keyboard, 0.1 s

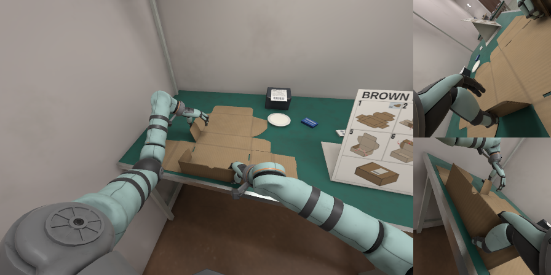R 41 515 305, -22 97 5, -24 -11 97, 1, tips 18 33 104, 17 53 103, 3 42 105. L -83 467 574, 17 97 16, -98 19 -7, 50, tips 13 -7 105, 18 -69 105, 4 -70 105. Base. Head 34 35. Camera 1311, -7 69 72, 99 11 0

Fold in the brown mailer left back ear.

R> x1 L> d8 r1 s3 e1 x2
